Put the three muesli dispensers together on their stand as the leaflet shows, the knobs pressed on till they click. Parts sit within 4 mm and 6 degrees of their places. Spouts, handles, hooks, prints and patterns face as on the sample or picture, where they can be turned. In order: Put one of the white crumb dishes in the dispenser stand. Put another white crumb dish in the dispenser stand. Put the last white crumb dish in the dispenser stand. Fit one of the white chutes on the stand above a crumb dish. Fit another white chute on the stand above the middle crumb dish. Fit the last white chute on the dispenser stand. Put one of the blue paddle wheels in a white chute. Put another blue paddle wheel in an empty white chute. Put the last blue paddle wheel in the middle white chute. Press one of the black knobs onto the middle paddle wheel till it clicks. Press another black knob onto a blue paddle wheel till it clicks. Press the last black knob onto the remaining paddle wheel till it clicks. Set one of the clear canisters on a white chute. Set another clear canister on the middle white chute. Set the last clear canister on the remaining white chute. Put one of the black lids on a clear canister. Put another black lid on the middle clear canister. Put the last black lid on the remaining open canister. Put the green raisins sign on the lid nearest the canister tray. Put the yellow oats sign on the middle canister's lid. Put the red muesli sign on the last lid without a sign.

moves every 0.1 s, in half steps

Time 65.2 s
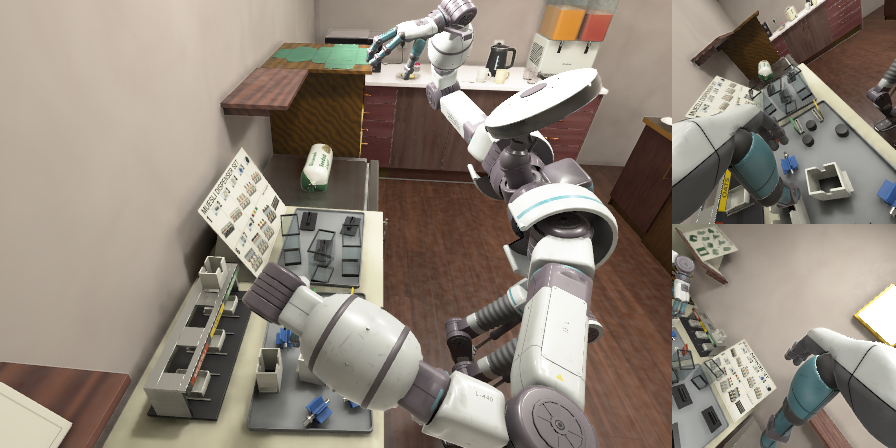C536 R542578554452588505419458459119t521486652i530630654m506630655e610623640 L481677388498600501498501400070t521488653i534397655m509397655e573644312

L541554470499538498500
L539554471499536498500
L528550479499526498500
L516546487499516498500
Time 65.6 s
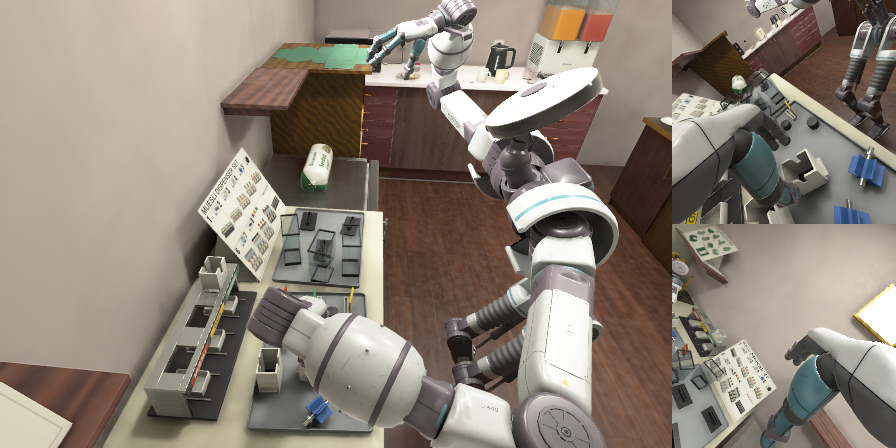C536 R542578554452588505419458459119t521486652i530630654m506630655e611623640 L488688383499600501477500403070t521488653i534397655m509397655e577646311

L507528496
L502510499
hold
hold
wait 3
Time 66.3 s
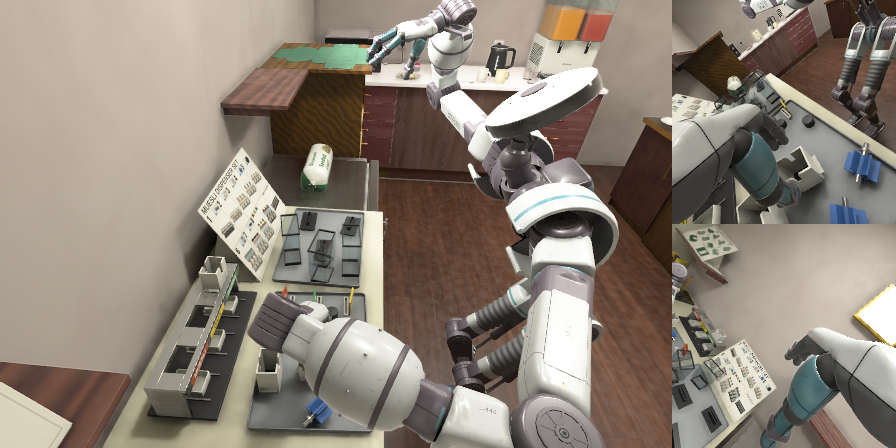C536 R542578554452588505419458459119t521486652i530630654m506630655e611623640 L488691382499600500475500403070t521488653i534397655m509397655e577647311

L501514502t500495500i500503500m500504500
L502528504499498498500t500492500i500507500m500507500
L504538503t500489500i500510500m500510500
L500534500t500488500i500511500m500511500
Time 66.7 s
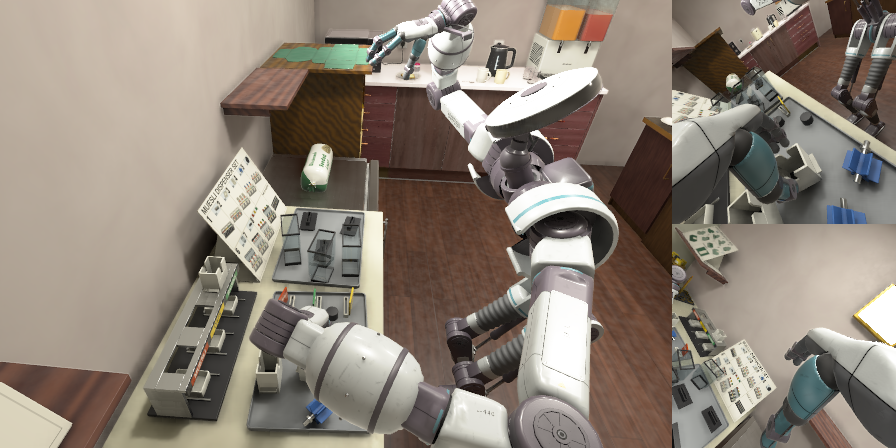C536 R542578554452588505419458459119t521486652i530630654m506630655e611623640 L489695383500600500476500403057t522481653i534403655m509403655e577649311

L500522500t500490500i500511500m500511500
L500508500t500491500i500507500m500506500
Lt500503500i500501500m500501500
Lt501487497i499506498m500506497
Lt503472492i498513496m499514495
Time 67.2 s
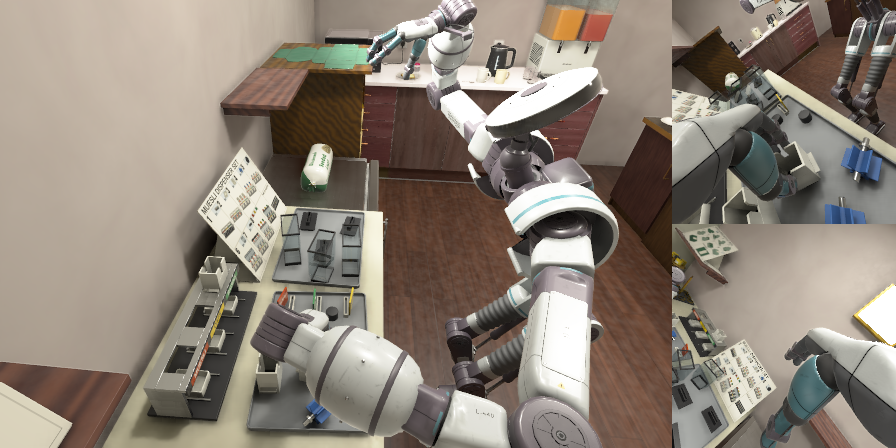C536 R542578554452588505419458459119t521486652i530630654m506630655e611623640 L489698383500600500476500403043t521475653i534412655m509411655e577649311

Lt504460487i498519495m499519493
hold
Lt504461487i498520495m499521493
hold
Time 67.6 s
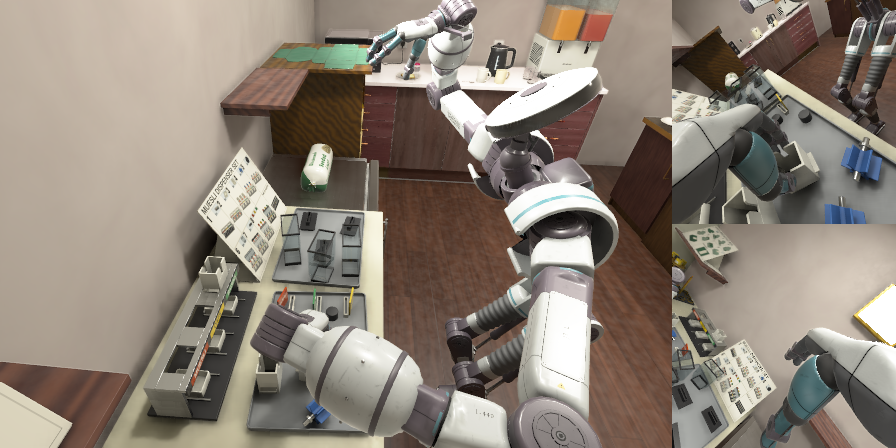C536 R542578554452588505419458459119t521486652i530630654m506630655e611623640 L489698383500600500476500403039t522472653i534413654m509412654e577649311

hold
L500476500t503468490i498516496m499517494e502490499
L498452501500496500500t502473493i498513497m500514496e499480498
L490432503501484502500t502470492i498515497m500515495
